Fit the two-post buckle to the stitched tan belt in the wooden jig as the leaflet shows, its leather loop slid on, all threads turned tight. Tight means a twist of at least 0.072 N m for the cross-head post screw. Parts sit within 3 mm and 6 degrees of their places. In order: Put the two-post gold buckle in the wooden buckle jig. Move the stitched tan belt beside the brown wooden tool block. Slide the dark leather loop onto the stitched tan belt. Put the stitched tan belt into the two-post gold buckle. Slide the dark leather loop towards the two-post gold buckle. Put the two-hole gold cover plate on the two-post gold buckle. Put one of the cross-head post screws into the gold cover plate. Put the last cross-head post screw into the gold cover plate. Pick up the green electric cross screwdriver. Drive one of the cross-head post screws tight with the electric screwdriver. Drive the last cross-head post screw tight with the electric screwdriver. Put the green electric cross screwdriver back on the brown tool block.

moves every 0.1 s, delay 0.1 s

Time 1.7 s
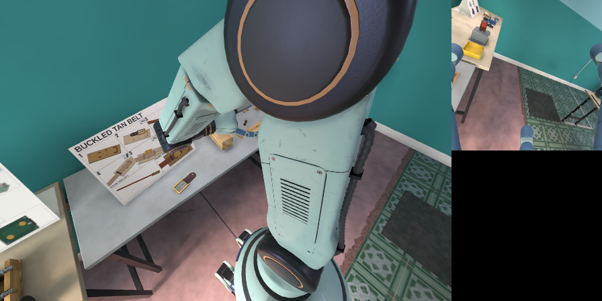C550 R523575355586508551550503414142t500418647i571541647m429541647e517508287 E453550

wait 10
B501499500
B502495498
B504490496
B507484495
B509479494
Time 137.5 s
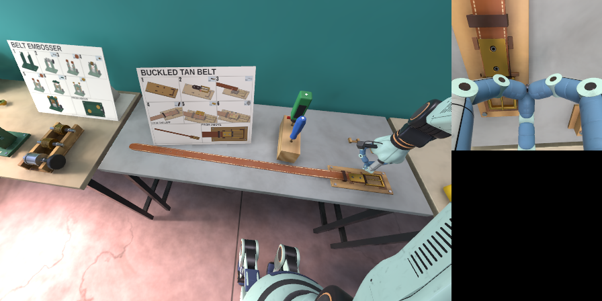C557 R627637321502600503562496578003t500490632i509506632m493504633e580521270 E509557

R478510482497500503500
R488511490i497500499m504497496
R496510496
R499507499
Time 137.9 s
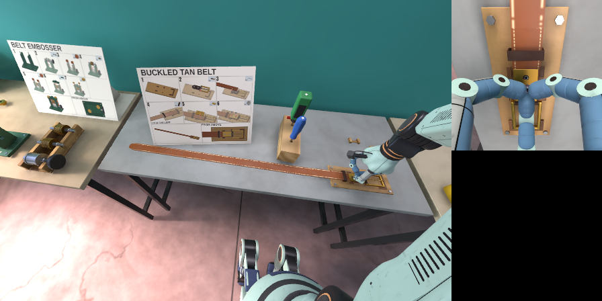C557 R621641316500600500562500578003t500491632i509506632m493504632e579520269 E509557

hold
hold
hold
R501501500
R501503500
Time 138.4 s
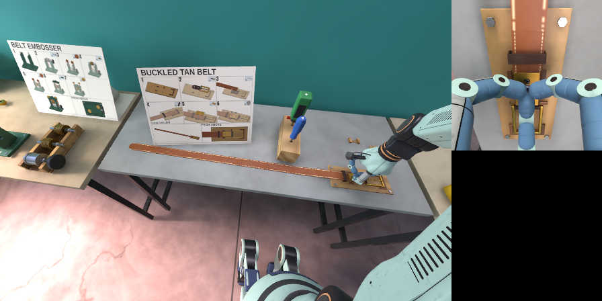C557 R621642316500600500562500578003t500491632i509506632m493504632e579520269 E509557

R501504500
R501505500
R501505500
R500505500
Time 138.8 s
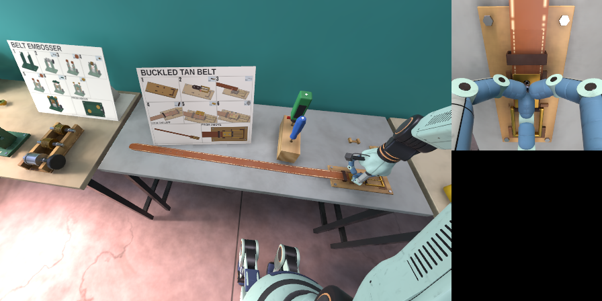C557 R621644316500600500562500578003t500491632i509506632m493504632e580521270 E509557

R500505499
R500505500
R500504500
R500500500m502497498
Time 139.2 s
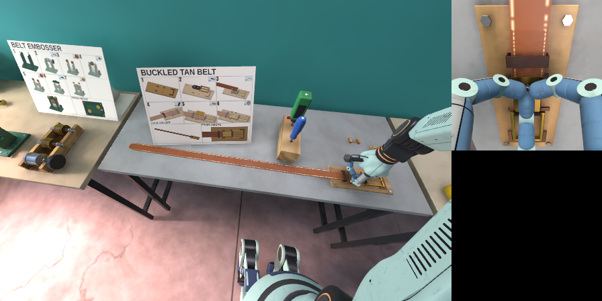C557 R621645316500600500562500578003t500490632i509507632m493504632e580522271 E509557

hold
Rm504496497
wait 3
Rt500502499i498499499m502498498
Rt500501500i499500500m501499500
Rt500498500i501501500m499501500
Rt500496500i503502500m497502500
Rt500494500i505503500m495503500
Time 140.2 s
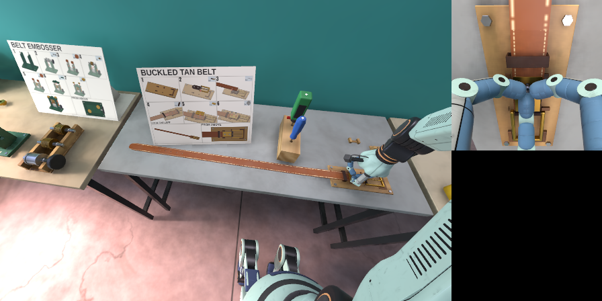C557 R621645316500600500562500578007t500488632i511508632m491505632e580521271 E509557

Ri503501500m494503500
Ri502500500
Rm497502500
hold
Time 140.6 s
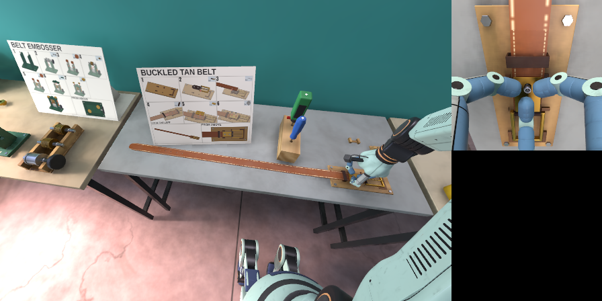C557 R621645316500600500562500578015t500485632i513508632m486507632e580522271 E509557

R500499500
R500496500
R500491500
R503486502
R512484508501500499500
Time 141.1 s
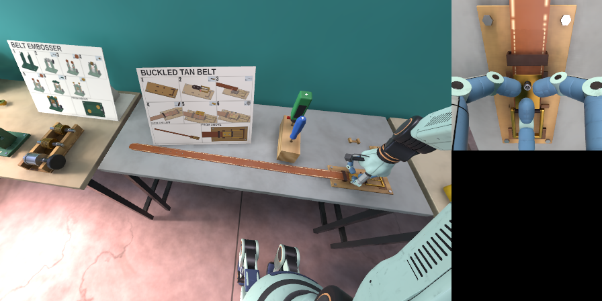C557 R621642316500600500562500578016t500484632i513508632m486508632e579520269 E509557

R523485515502500498500
R536488523504500496500
R545493529506500495500
R548496531505500496500
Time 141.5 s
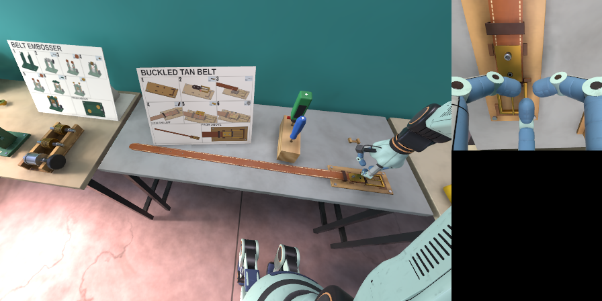C557 R634636324504600505562494578016t500484632i513508632m486508632e584524272 E509557

R548497531
R547498531499500500500
R544499529497500502500
R540501526496500503500
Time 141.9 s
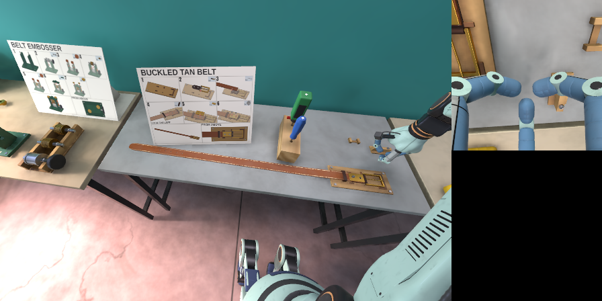C557 R654635337505600506562493578016t500484632i513508632m486508632e597538280 E509557

R534504523496500503500
R526507517497500502500
R518508512498500501500
R510509506
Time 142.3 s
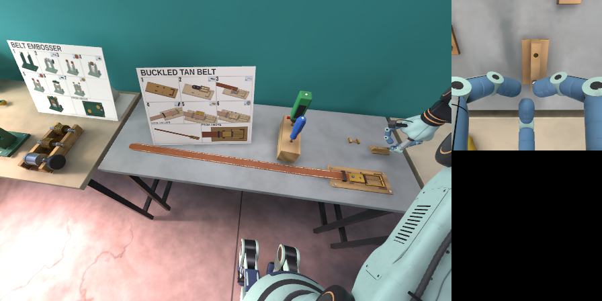C557 R667636346500600500562500578016t500484632i513508632m486508632e608558287 E509557

R504509502
R501505501501500500500
hold
hold
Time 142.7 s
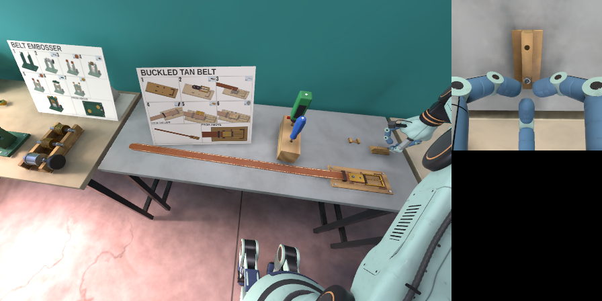C557 R669639347500600500562500578016t500484632i513508632m486508632e609561287 E509557

Ri500499500m501500500
R500501500t500502499i498498499m502499499
R500503500t500500501i500499500m500500501
R500505500m500500501
R500505500m500500501
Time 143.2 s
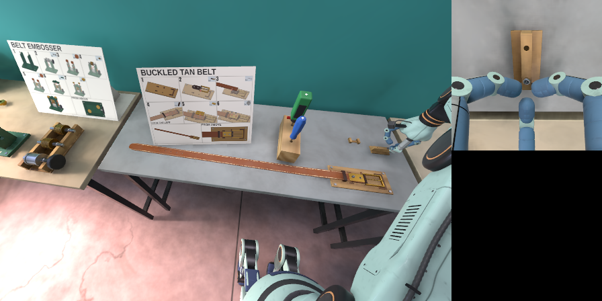C557 R669640347500600500562500578014t500485633i513507632m486508632e609561287 E509557

R500505500
R499505499
R499505499
R500504500
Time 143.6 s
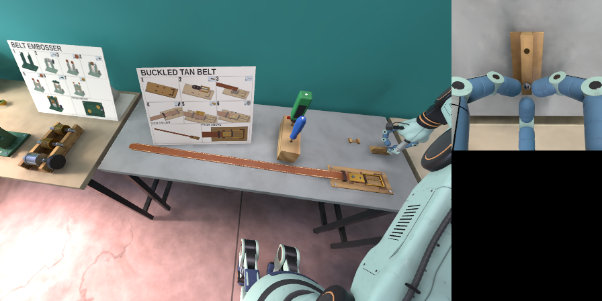C557 R669642347500600500562500578014t500485633i513507632m487508633e609561287 E509557

R500505500
R500505500
R500505500
R500500500
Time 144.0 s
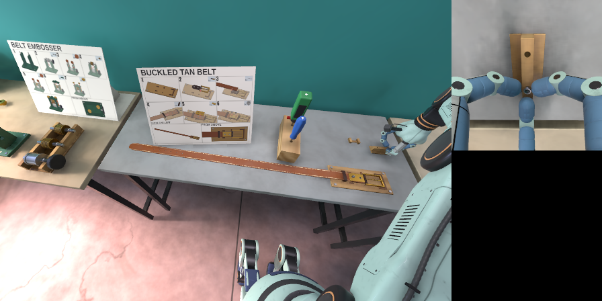C557 R669644347500600500562500578014t500485633i513507632m487507632e609562288 E509557

Ri500501501
hold
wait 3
Rt500505499i496498500m504498500
hold
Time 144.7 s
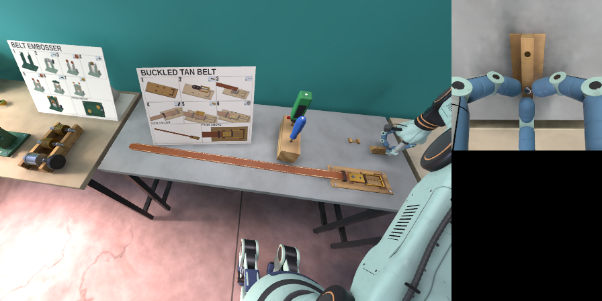C557 R669644347500600500562500578013t500485633i513507632m487507632e609562287 E509557

Rt500505500i496498500m504498500
Rt500500499i496497500m504497500
Rt500499499i500499500m504497500
Ri501500500m504497500
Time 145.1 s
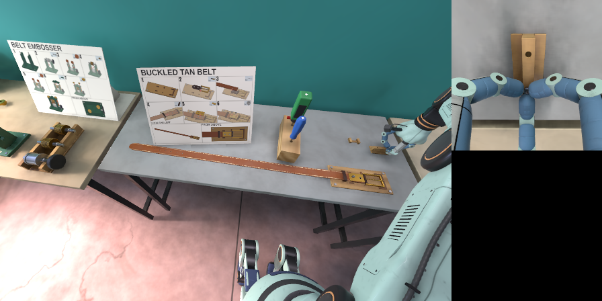C557 R669644347500600500562500578006t500486633i509505633m492504633e609562287 E509557

Rt500503499i498499499m501500499
Rt500505498i494498497m503499497
Rt500505498
Rt500503499i495498498
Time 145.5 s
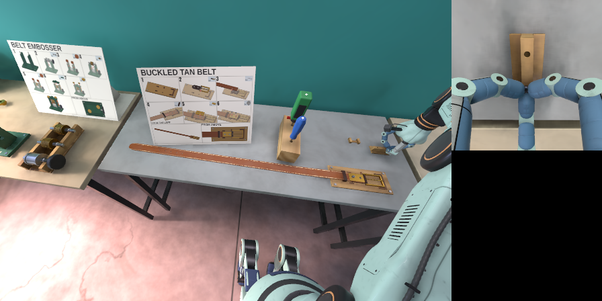C557 R669644347500600500562500578004t500489632i509505633m493504632e609562287 E509557

Ri495497497
Rt500502499
hold
Rm504498498
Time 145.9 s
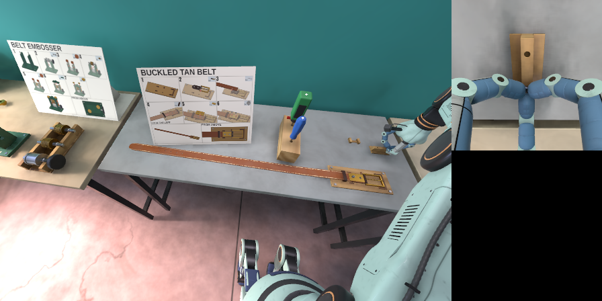C557 R669644347500600500562500578004t500489632i509505633m493504632e609562288 E509557

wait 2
R500499500
R500498500
R500495500
R500492500
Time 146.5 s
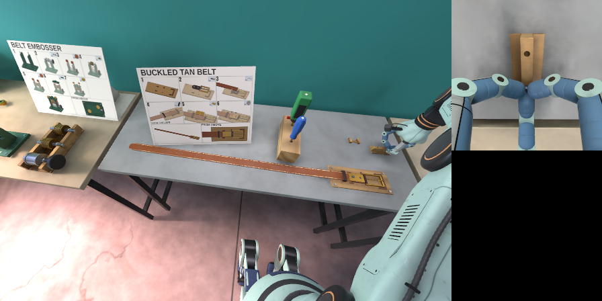C557 R669643347500600500562500578003t500489632i509505633m493504632e609562287 E509557

R497489498
R493488494
R483488487501500498500
R473491479503500497500
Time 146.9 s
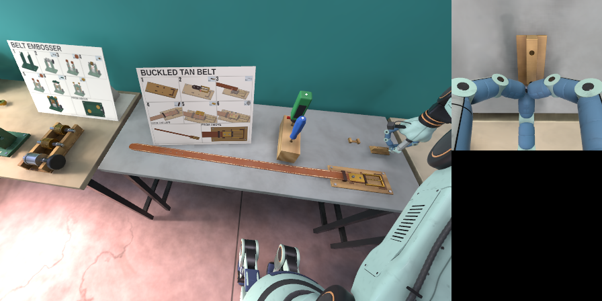C557 R665638344501600501562499578003t500489632i508505633m493504632e605553285 E509557

R464493472504500497500
R461495469504500497500
R457497467
R456499466499500501500
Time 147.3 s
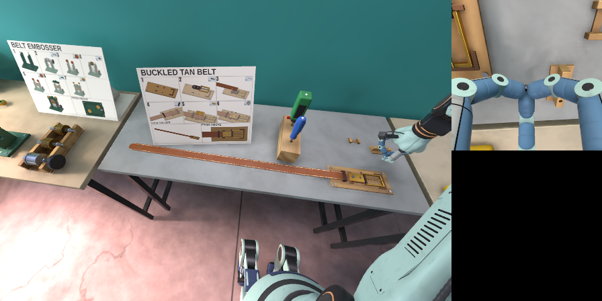C557 R647636330506600507562491578003t500489632i508505633m493504632e591530276 E509557

R456501466496500503500
R459503468494500505500
R467507475495500504500
R476510481497500503500
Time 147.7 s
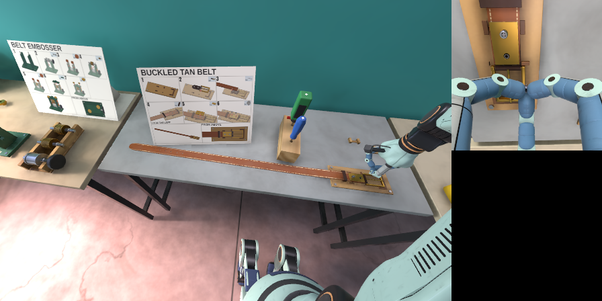C557 R632637318502600502562498578003t500489632i508505633m493504632e582521270 E509557

R486511489
R495510496
R499507499499500501500
hold
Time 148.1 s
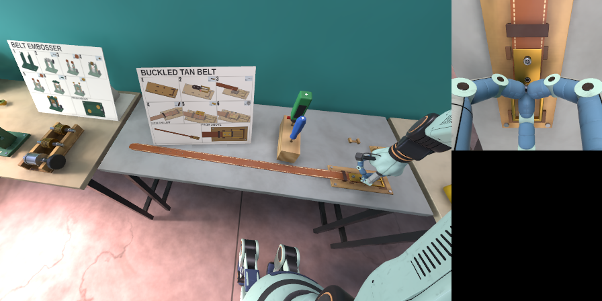C557 R628642315500600500562500578003t500489632i508505633m493504632e582521270 E509557

hold
hold
R501501501
R501503501
R501505501
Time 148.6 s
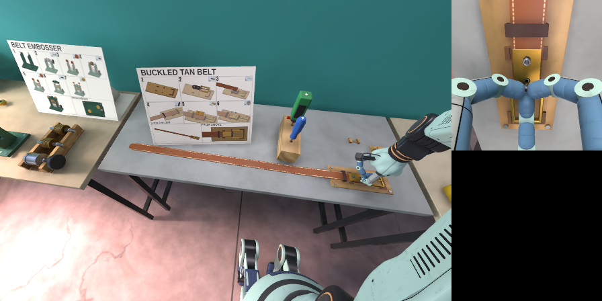C557 R628642315500600500562500578003t500489632i508505633m493504632e582522270 E509557

R501506500
R501506500
R500505500
R500504500
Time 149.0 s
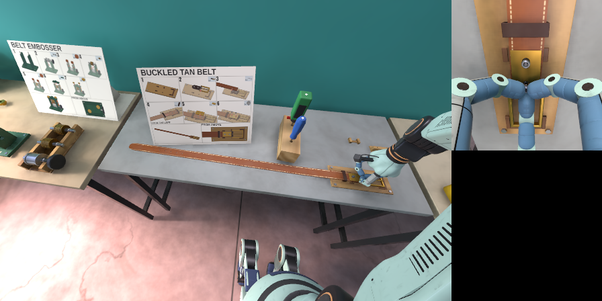C557 R628645315500600500562500578003t500489632i508505633m493504632e583523271 E509557

R500505500
R500504500
R500500500
hold
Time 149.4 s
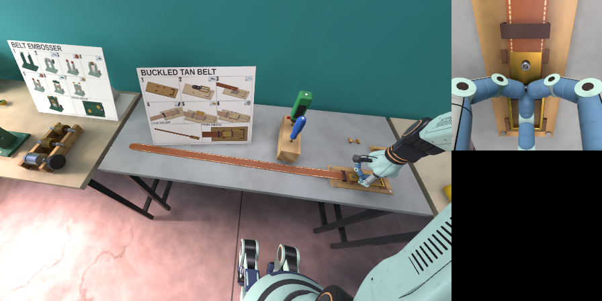C557 R628645315500600500562500578003t500489632i508505632m493504632e584523272 E509557

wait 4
Rt500502499i497499498m503499498
Rt500501499i499500499m501500499
Rt500499500i501501500m499501500
Rt500496500i503502500m497502500
Rt500494500i505503500m495503500
Rt500496500m494503500
hold
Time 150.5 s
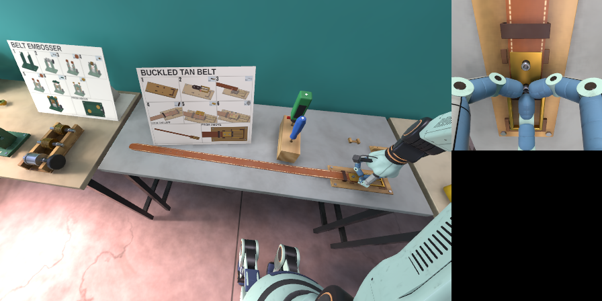C557 R628645315500600500562500578011t500485632i512507632m490506632e584523272 E509557

hold
hold
R500499500m499501500
R500497500
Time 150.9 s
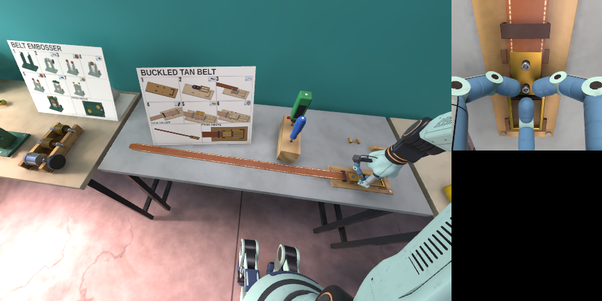C557 R628645315500600500562500578016t500484632i513508632m486507632e584523271 E509557

R500491500
R500484500
R500480500
R500482500
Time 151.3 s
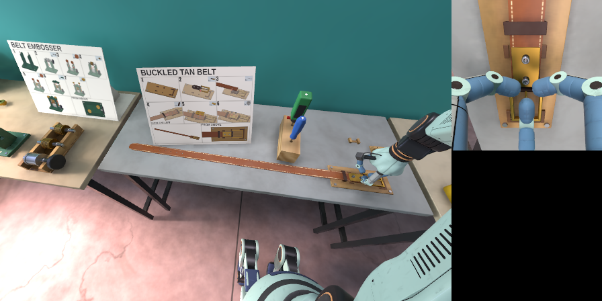C557 R628639315500600500562500578016t500484632i513508632m486508632e582521269 E509557

R500489500
R500496500
hold
hold
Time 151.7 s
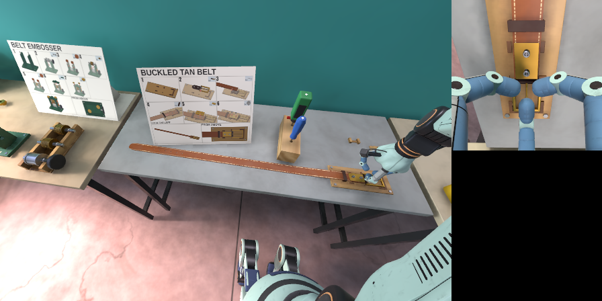C557 R628636315500600500562500578016t500484632i513508632m486508632e581520268 E509557

Rt500499501i501501501m500500501
Rt500491508i508505508m492505508
Rt500471516i527516516m474515516
Rt500449515i546526515m455526515
Rt500449507i547527507m453527507
Rt500465500i531518500m469518500
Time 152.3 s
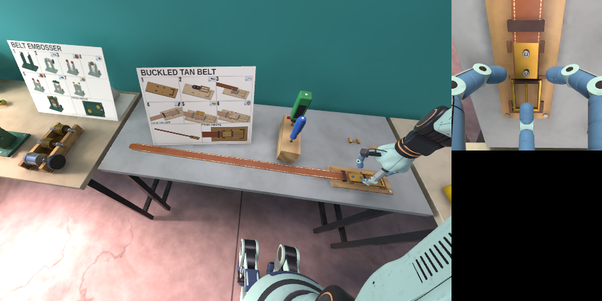C557 R628636315500600500562500578090t500446650i546526650m455526650e581520268 E509557

Rt500481497i517510496m482510496
Rt500491498
hold
hold
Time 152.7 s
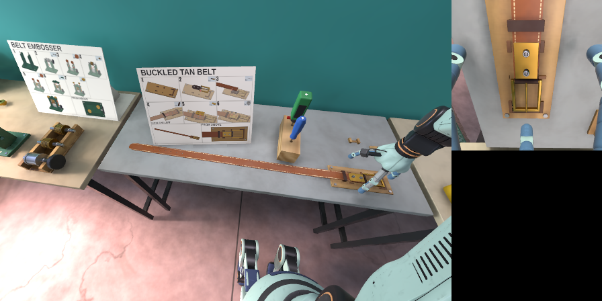C557 R628636315500600500562500578142t500419647i570540647m430540647e581520268 E509557

hold
R499492501t500507500i494496500m507497500
R497481503500501499500t500513500i490494500m511494500
R488469510503506498500i490494500m511494500
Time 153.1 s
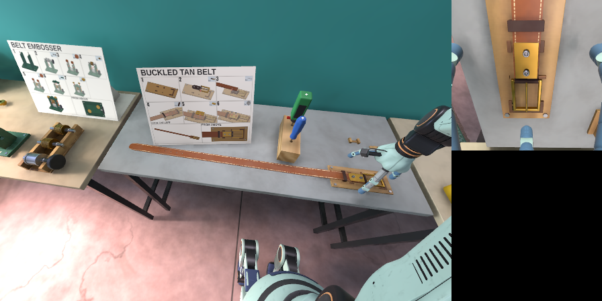C557 R628634316500600500562500578140t500422647i567539647m433539647e579518266 E509557

R479462518507511496500t500509500i491495500m510494500
R472460524511515495500t500506500i490495500m510494500
R469463526514517495500t500505500i490494500m510494500
R468466526515518497500t500505500i490494500m510494500
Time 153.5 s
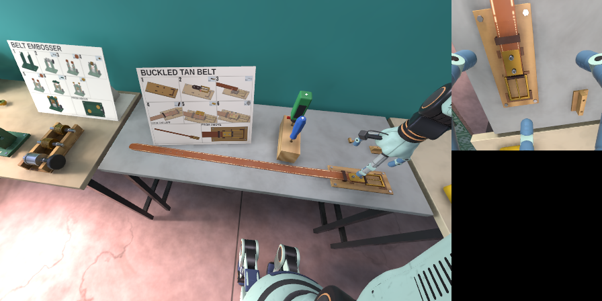C557 R619618324508599512575487565112t500434647i555532647m446531647e567511257 E509557

R467466527515519499500t500507500i490494500m510494500
R467467529511520503500t500508500i490494500m509495500
R467468529507520506500t500509500i496498500m504498500
R468469530505520508500t500509500i496498500m504498500
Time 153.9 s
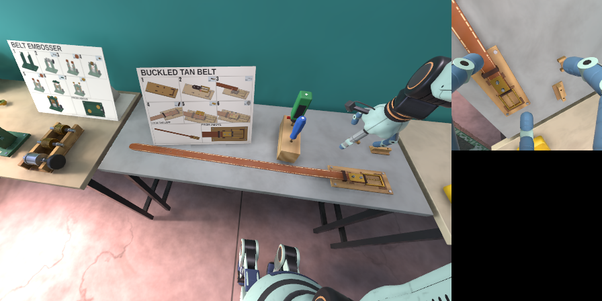C557 R605603337513596526590477537089t500442647i543525647m457525647e560507251 E509557

R468468530503520509500t500509500
R468468530499520510500t500497500
R467470530494520510500t500502499i492495499m507495499
R468472531489519509500i498499500m502499500
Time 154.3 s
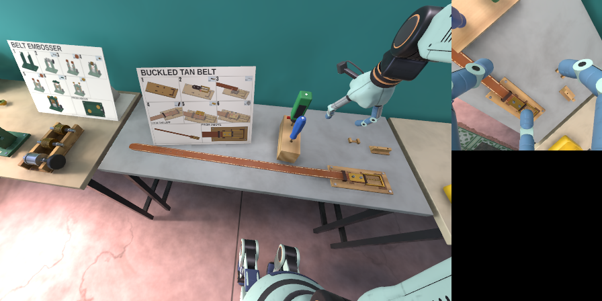C557 R588587352507597522600492504080t500447647i540523647m460523647e559509257 E509557

R468474532486517508500t500508499i495497499m505497499
R467478532487515506500t500504500i503502500m497502500
R469485530489513504500
R476502522493509502500
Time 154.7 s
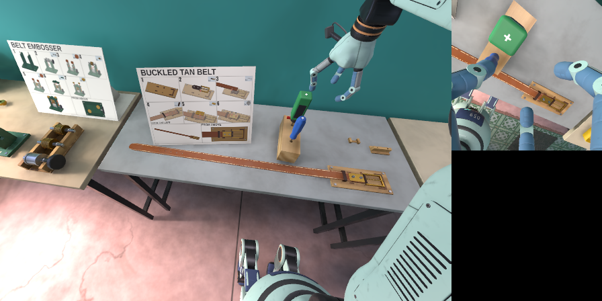C557 R574577364501600502598499481074t500454646i538522646m462522646e560521278 E509557

R484516515497505501500
R493518507
R498513502
R500507500
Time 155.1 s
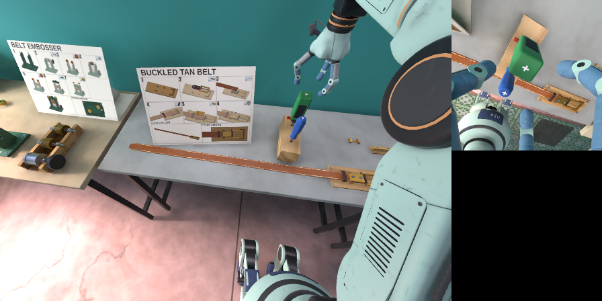C557 R570583368501600500597499477076t500454646i540523646m460523646e559525283 E509557

R500503500
hold
hold
R500508501500501500500
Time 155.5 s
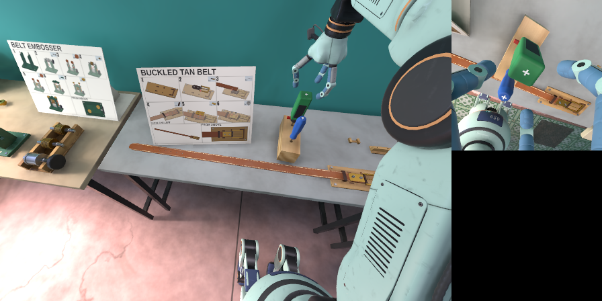C557 R570584368501600500597499477077t500454646i540523646m460523646e559525283 E509557

R500519501500501501500
R499530501
R499537501
R499540500
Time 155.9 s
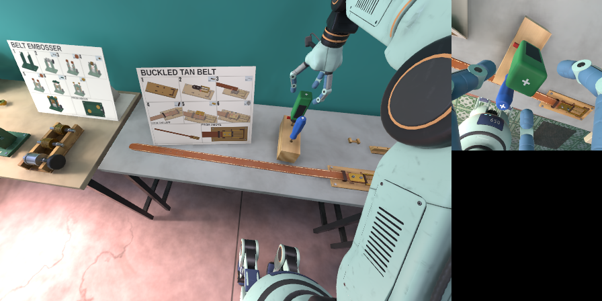C557 R569593369500600500597500476077t500454646i540523646m460523646e559526284 E509557

R500539500
R500534500
R500528500
R500520500
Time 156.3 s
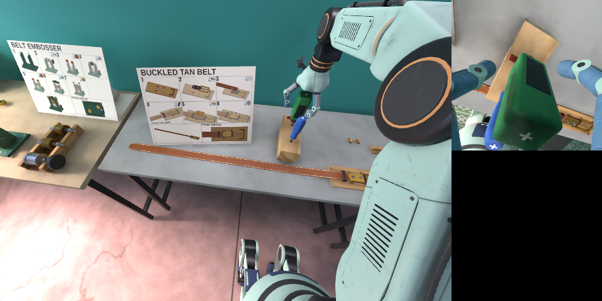C557 R569609369500600499597500476077t500454646i540523646m460523646e560528286 E509557

R500511500
R500505500
hold
hold
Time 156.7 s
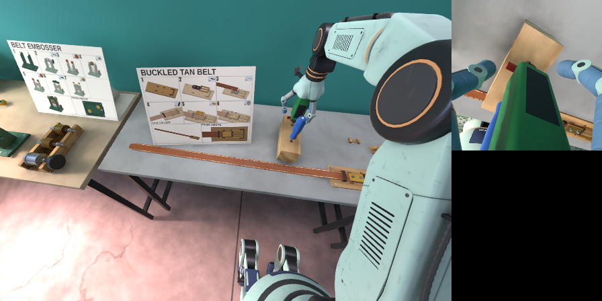C557 R569614369500600500597500476077t500454646i540523646m460523646e560529286 E509557

hold
Rt500505500i496497500m504498500
hold
Rt500505500m504498500
Rt500505500i496498500m504498500
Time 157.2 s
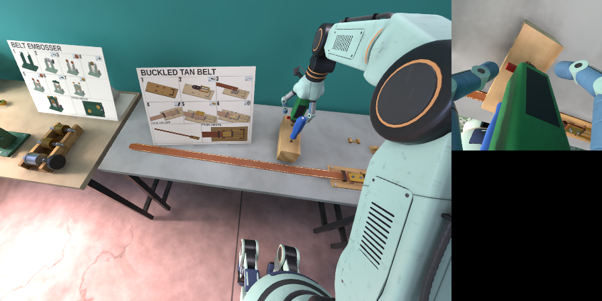C557 R569614369500600500597500476068t500459646i536521646m463521646e560529286 E509557

Rt500505500i496498500m504498500
Rt500505500i496498500m504497500
Rt500505500i496498500m504497500
Rt500505500i496498500m504497500
